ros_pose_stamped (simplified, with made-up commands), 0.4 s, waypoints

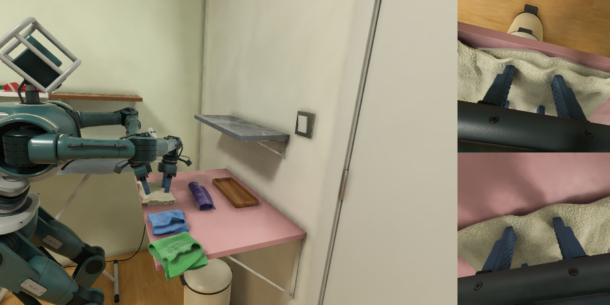R 478 7 20, -15 0 -99, 0 -100 0, 51. L 397 9 20, 27 0 -96, 0 100 0, 51. Base. Camera 269 -1091 490, 41 88 -26, 91 -41 7
right_pose: {position: {x: 0.4776, y: 0.0073, z: 0.0195}, orientation: {x: 0.997, y: -0.001, z: -0.076, w: 0.001}}
right_gripper: {position: 0.0507}
left_pose: {position: {x: 0.3971, y: 0.0085, z: 0.0201}, orientation: {x: 0.002, y: 0.991, z: -0.002, w: 0.135}}
left_gripper: {position: 0.0506}
base: {forward: 0.0000, left: 0.0000, turn_left: 0.000}

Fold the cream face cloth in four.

right_pose: {position: {x: 0.4776, y: 0.0067, z: 0.0166}, orientation: {x: 0.997, y: -0.001, z: -0.076, w: 0.003}}
right_gripper: {position: 0.0446}
left_pose: {position: {x: 0.3971, y: 0.0092, z: 0.0171}, orientation: {x: 0.002, y: 0.991, z: -0.002, w: 0.131}}
left_gripper: {position: 0.0446}
base: {forward: 0.0001, left: 0.0001, turn_left: 0.000}
